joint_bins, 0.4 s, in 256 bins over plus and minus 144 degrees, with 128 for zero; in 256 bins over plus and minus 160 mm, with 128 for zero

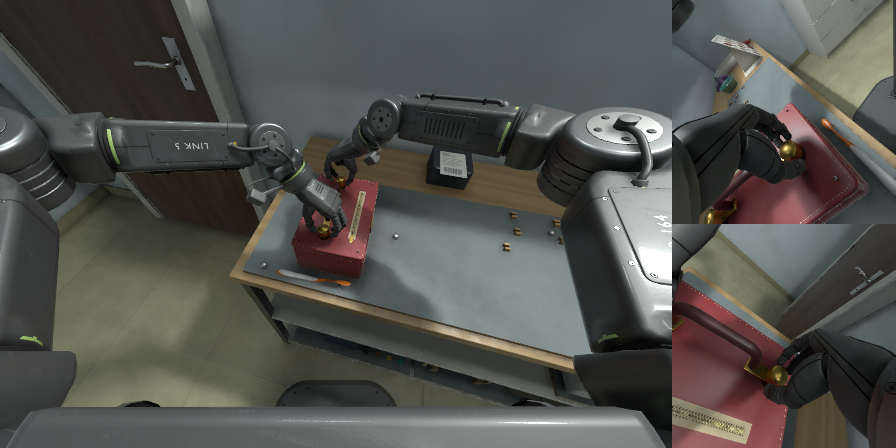R joints 96 24 -105 78 110 -45 -20, 591 -12 899, 0 -2 -100, 40 92 -2, 28, tips 17 19 104, 19 61 105, 1 57 104, -8 33 51, -18 33 46. L joints 101 35 -109 104 -55 50 127, 437 26 897, 0 1 -100, 29 96 1, 29, tips 18 -18 104, 20 -62 105, 4 -59 105, -8 -35 48, -18 -35 43. Torso joints 645. Base. Head 0 52. Camera 130 0 1307, 61 0 -79, 0 -100 0

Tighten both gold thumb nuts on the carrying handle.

126 125 131 120 134 120 112 88 126 132 129 128 124 128 130 125 128 128 128 130 128 128 129 135 127 120 133 122 118 145 90 126 125 128 128 131 128 128 132 128 128 129 132 129 129 132 128 128 128 128 128 128
